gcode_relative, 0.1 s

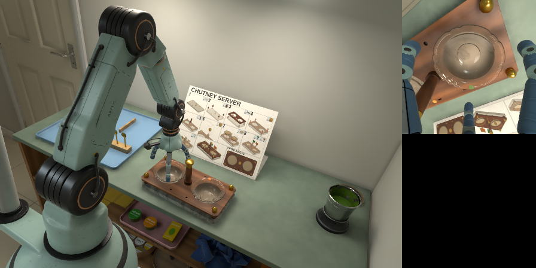R 403 7 96, 0 0 -100, 87 49 0, 142, tips 0 -82 147, 71 41 146, -71 41 147. Base. Camera -315 -467 831, 74 36 -56, 48 -87 7

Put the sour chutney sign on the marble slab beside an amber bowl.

G4 P0
